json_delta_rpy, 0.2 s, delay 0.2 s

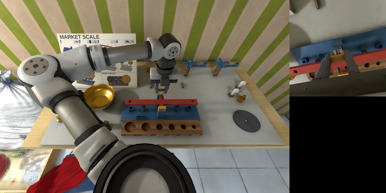R 626 -79 143, 0 0 -100, 1 -100 0, 33. Base. Head 0 52. Camera 245 0 586, 61 0 -79, 0 -100 0

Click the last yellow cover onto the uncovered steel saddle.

{"arm": {"position": {"x": 0.0, "y": 0.3, "z": -3.4}, "grip": 0.00}}
